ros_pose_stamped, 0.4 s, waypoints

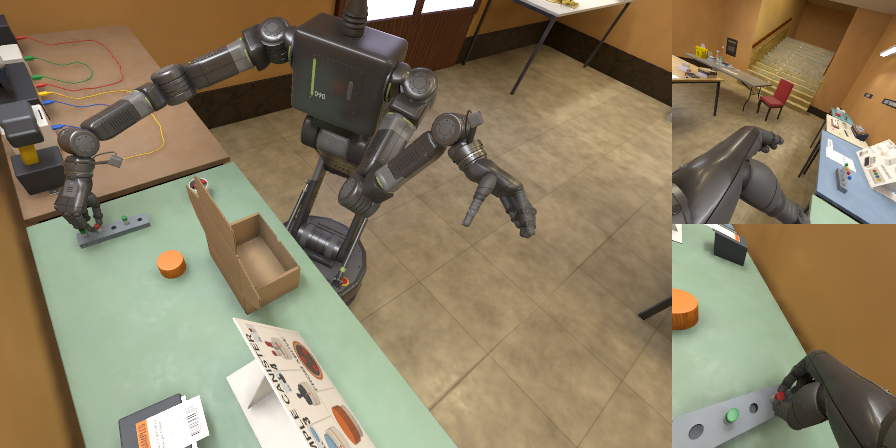R 629 -418 848, -3 10 -99, 97 25 0, 1, tips 15 34 124, 16 57 125, 6 44 72, -10 41 64, -21 39 57. L 391 498 1184, 81 27 -51, 25 -96 -12, 96, tips 15 12 123, 21 -106 124, 4 -106 125, -13 -107 122, -28 -104 102. Base. Camera 943 334 1648, -63 -18 -76, -42 90 14
right_pose: {position: {x: 0.6290, y: -0.4181, z: 0.8476}, orientation: {x: -0.613, y: -0.788, z: -0.031, w: 0.042}}
right_gripper: {position: 0.0011}
right_thumb: {thumb_x: 0.0148, thumb_y: 0.0344, thumb_z: 0.1241}
right_index: {index_x: 0.0160, index_y: 0.0573, index_z: 0.1251}
right_middle: {middle_x: 0.0061, middle_y: 0.0437, middle_z: 0.0721}
right_ring: {ring_x: -0.0100, ring_y: 0.0406, ring_z: 0.0640}
right_little: {little_x: -0.0210, little_y: 0.0389, little_z: 0.0574}
left_pose: {position: {x: 0.3906, y: 0.4980, z: 1.1845}, orientation: {x: -0.866, y: -0.080, z: -0.480, w: 0.112}}
left_gripper: {position: 0.0960}
left_thumb: {thumb_x: 0.0150, thumb_y: 0.0120, thumb_z: 0.1231}
left_index: {index_x: 0.0211, index_y: -0.1056, index_z: 0.1242}
left_middle: {middle_x: 0.0040, middle_y: -0.1062, middle_z: 0.1253}
left_ring: {ring_x: -0.0126, ring_y: -0.1069, ring_z: 0.1215}
left_little: {little_x: -0.0281, little_y: -0.1044, little_z: 0.1022}
base: {forward: 0.0000, left: 0.0000, turn_left: 0.000}

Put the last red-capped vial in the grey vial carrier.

right_pose: {position: {x: 0.6042, y: -0.4122, z: 0.8843}, orientation: {x: -0.623, y: -0.781, z: -0.033, w: 0.038}}
right_gripper: {position: 0.0000}
right_thumb: {thumb_x: 0.0168, thumb_y: 0.0474, thumb_z: 0.1201}
right_index: {index_x: 0.0178, index_y: 0.0451, index_z: 0.1217}
right_middle: {middle_x: 0.0062, middle_y: 0.0438, middle_z: 0.0676}
right_ring: {ring_x: -0.0099, ring_y: 0.0404, ring_z: 0.0594}
right_little: {little_x: -0.0200, little_y: 0.0389, little_z: 0.0544}
left_pose: {position: {x: 0.3905, y: 0.4980, z: 1.1845}, orientation: {x: -0.866, y: -0.080, z: -0.481, w: 0.112}}
base: {forward: 0.0001, left: 0.0000, turn_left: 0.000}
